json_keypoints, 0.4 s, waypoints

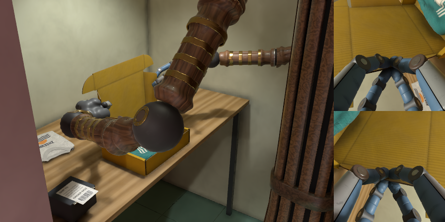R 647 -4 226, 41 86 -31, 73 -10 68, 6, tips 0 -13 178, 10 -1 177, -6 13 178, -15 1 178. L 593 326 227, 58 -75 -31, -69 -25 -68, 7, tips 0 13 179, 11 1 177, -7 -13 177, -15 -1 179. Base. Camera -461 1039 829, 64 -64 -43, -71 -70 -1
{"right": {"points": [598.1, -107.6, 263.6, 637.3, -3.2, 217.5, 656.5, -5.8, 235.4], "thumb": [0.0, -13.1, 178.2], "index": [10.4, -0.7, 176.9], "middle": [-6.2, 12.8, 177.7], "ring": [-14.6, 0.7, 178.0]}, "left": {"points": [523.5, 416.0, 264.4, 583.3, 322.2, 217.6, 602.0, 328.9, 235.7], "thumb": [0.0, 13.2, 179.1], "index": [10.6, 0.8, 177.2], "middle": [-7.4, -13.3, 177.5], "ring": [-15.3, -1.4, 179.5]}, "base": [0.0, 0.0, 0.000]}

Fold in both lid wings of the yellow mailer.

{"right": {"points": [596.7, -101.9, 259.4, 627.9, 4.8, 211.6, 650.8, 3.0, 232.6], "thumb": [0.0, -17.2, 179.1], "index": [17.6, 0.3, 178.9], "middle": [-2.5, 17.4, 178.8], "ring": [-17.0, 0.3, 179.2]}, "left": {"points": [522.8, 408.1, 259.4, 578.9, 311.9, 212.3, 599.4, 318.6, 232.0], "thumb": [0.0, 16.2, 179.1], "index": [15.8, -0.2, 179.2], "middle": [-3.6, -15.7, 178.7], "ring": [-15.5, 0.3, 178.6]}}
